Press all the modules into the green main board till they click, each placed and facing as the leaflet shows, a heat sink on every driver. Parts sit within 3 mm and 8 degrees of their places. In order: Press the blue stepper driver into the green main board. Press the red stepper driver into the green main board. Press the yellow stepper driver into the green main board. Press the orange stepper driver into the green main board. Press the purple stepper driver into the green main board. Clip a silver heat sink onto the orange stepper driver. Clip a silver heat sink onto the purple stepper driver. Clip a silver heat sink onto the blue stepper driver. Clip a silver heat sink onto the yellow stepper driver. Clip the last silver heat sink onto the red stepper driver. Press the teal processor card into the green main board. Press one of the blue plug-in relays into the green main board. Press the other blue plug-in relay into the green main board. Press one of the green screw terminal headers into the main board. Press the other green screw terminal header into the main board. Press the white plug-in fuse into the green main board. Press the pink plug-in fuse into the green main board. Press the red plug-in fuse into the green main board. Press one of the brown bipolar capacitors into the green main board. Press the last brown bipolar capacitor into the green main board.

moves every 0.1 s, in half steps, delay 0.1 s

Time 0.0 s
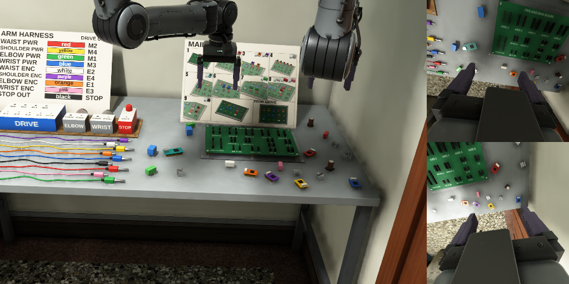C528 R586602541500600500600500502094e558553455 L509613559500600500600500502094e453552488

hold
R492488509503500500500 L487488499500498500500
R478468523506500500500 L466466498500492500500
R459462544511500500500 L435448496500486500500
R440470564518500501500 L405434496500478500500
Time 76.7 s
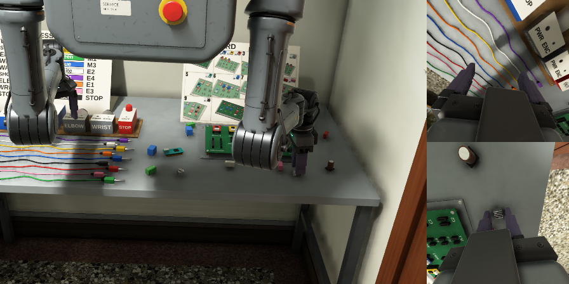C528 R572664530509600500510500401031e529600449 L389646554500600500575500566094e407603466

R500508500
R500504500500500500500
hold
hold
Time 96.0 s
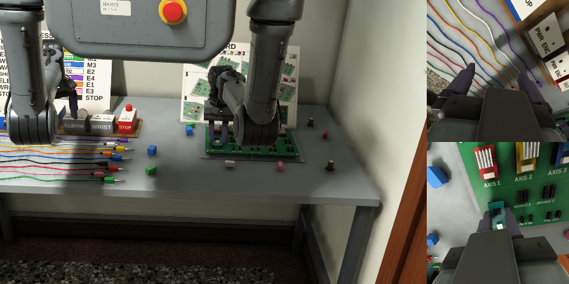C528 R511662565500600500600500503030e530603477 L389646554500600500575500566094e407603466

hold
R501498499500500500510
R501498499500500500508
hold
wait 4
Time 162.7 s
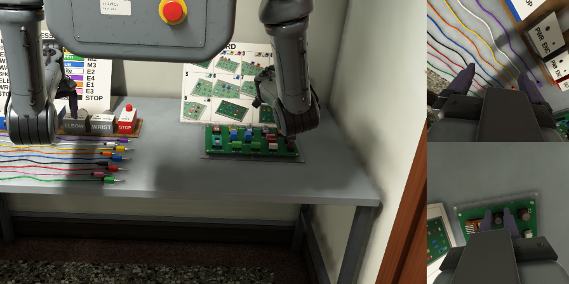C528 R572658574529596501502500400026e555599487 L389646554500600500575500566094e407603466

R513424495
R538414483e553482484
R564414470e550484473
R587428458e539488465
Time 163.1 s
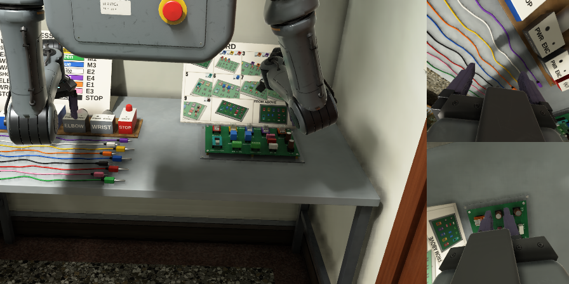C528 R576642572530595501502500400026e565595485 L389646554500600500575500566094e408603466

R595448455e526492464
R577476463e511498471
R550500476e498502482
R522512488e494504492
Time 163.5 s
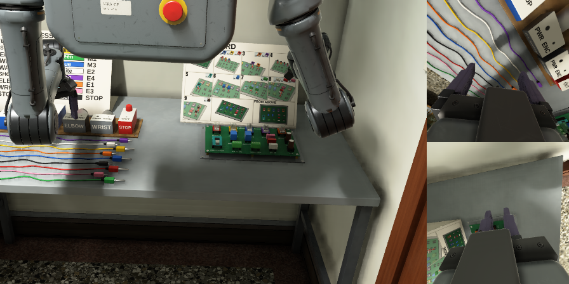C528 R595631563529596501502500400026e571594478 L389646554500600500575500566094e408603466

R506514497e494504497
Re497502500
hold
hold
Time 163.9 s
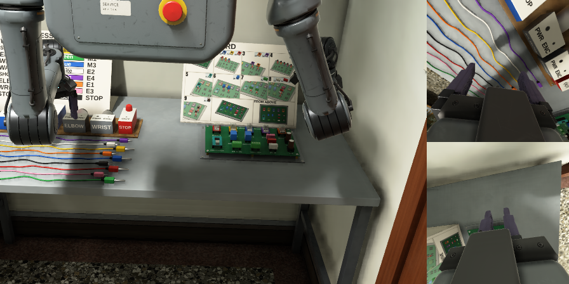C528 R597633562529596501502500400026e569595477 L389646554500600500575500566094e407603466

R500502500
hold
hold
hold
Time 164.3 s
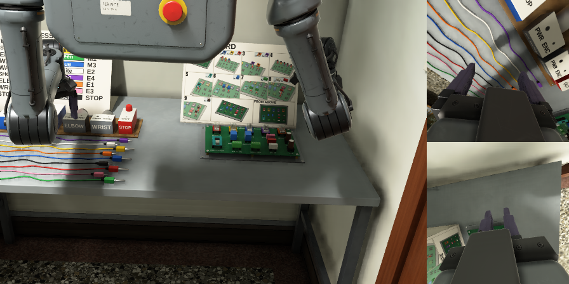C528 R597633562530596501502500400026e569595477 L389646554500600500575500566094e407603466

hold
hold
hold
hold
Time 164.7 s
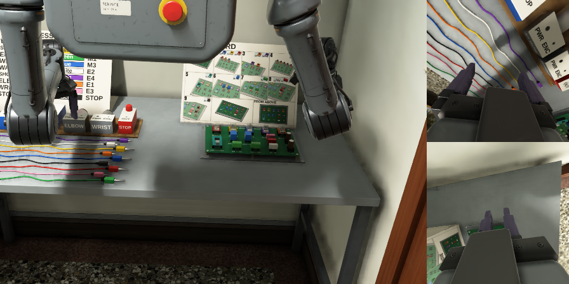C528 R597633562530596501502500400026e569595477 L389646554500600500575500566094e407603466

hold
hold
hold
hold
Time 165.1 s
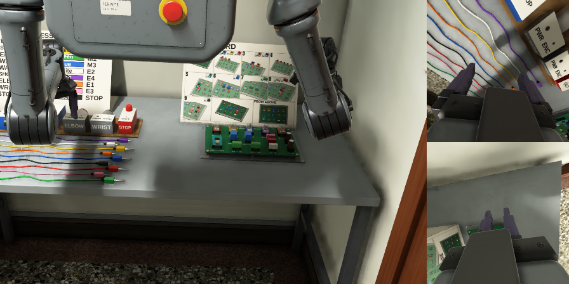C528 R597633562530596501502500400026e569595477 L389646554500600500575500566094e407603466

done
